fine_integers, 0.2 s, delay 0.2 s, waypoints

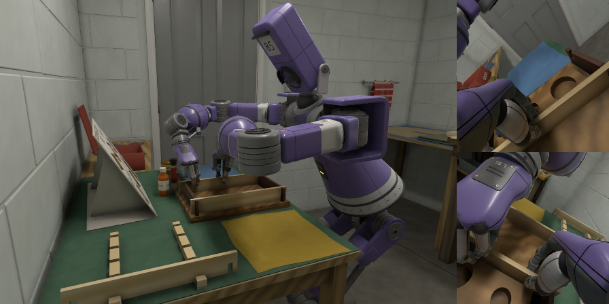R 489 -65 60, -11 1 -99, -17 99 2, 3, tips 15 38 124, 22 56 125, 7 56 125, -10 43 56. L 381 -86 57, 10 1 -99, -16 99 0, 3, tips 15 -35 124, 24 -53 125, 4 -53 125, -10 -33 67. Base. Camera 559 883 395, -19 -95 -23, -98 20 1
48894,-6489,6029,2568,-30183,-227,281,1502,3781,12436,2239,5573,12526,658,5551,12505,-1009,4300,5569,38150,-8593,5709,-2467,30272,82,279,1461,-3533,12410,2364,-5299,12533,431,-5324,12481,-973,-3325,6653,0,0,0

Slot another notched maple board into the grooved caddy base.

48863,-6512,6520,2543,-30196,-221,630,1493,3633,12452,2244,5727,12534,716,5733,12528,-1006,4262,5602,38132,-8504,6220,-2463,30277,98,619,1470,-3300,12424,2397,-5540,12571,429,-5554,12523,-975,-3317,6652,54,1,-1
